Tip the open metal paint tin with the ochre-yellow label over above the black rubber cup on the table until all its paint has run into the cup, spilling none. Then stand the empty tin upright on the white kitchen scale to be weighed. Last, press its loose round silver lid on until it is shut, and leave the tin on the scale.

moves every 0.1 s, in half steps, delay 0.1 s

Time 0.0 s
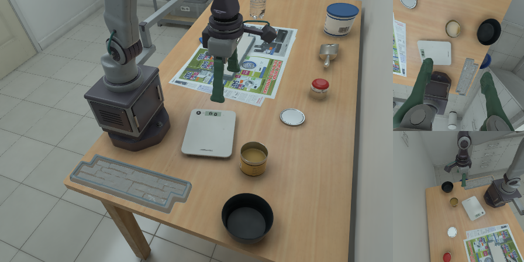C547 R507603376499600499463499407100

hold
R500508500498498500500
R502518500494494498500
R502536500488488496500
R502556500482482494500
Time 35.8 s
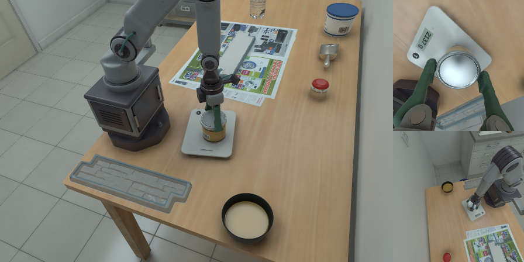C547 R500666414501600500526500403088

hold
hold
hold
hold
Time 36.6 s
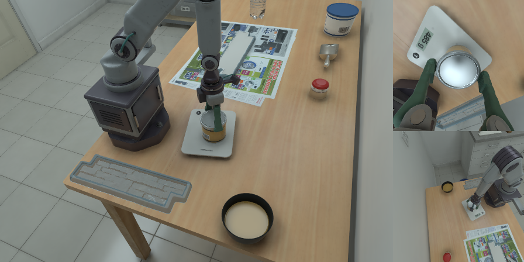C547 R500666414500600500526500403088

hold
R500500500500500500514
hold
hold
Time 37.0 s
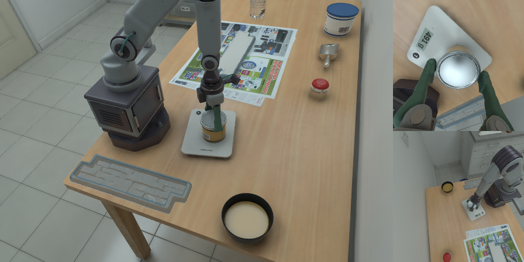C547 R500666414500600500526500403094

hold
hold
hold
R500488500
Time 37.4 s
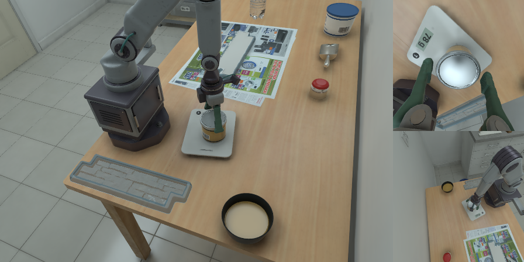C547 R500666414500600500526500403100

R500476498
R504454498
R506436498
R512426498
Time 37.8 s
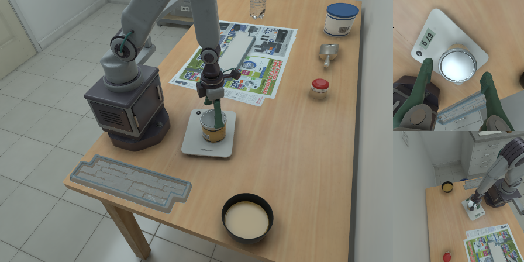C547 R500659413500600500526500403100

R516430496
R514448498
R510468498
R506486498
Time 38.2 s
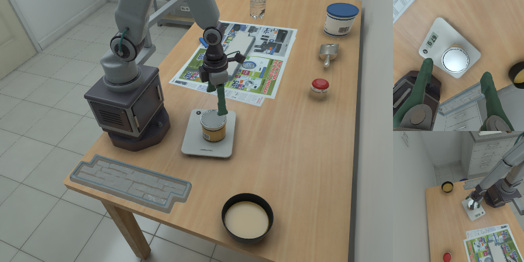C547 R503646412500600500526500404100

hold
R500500500
hold
hold
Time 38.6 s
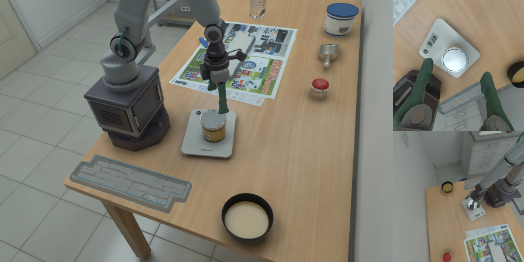C547 R504645412500600500526500403100

hold
hold
hold
hold
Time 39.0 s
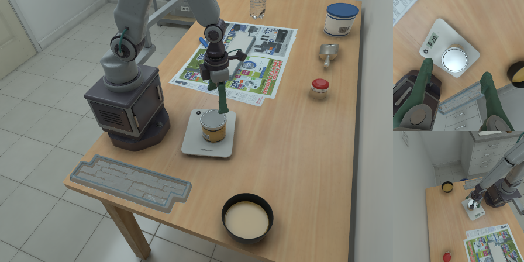C547 R504645412500600500526500403100

hold
hold
hold
hold
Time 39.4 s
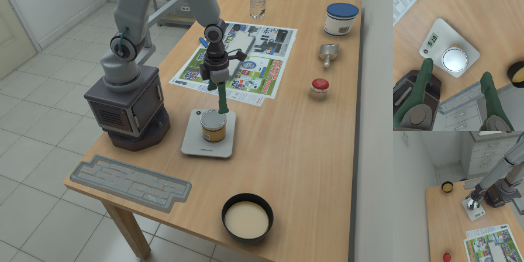C547 R504645412500600500526500403100

hold
hold
hold
hold
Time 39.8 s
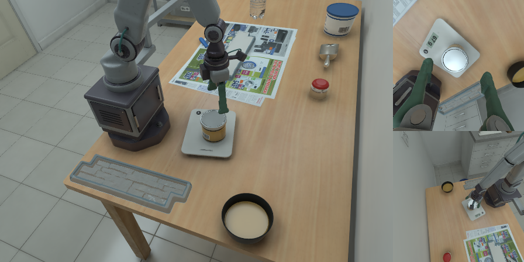C547 R504645412500600500526500403100

done
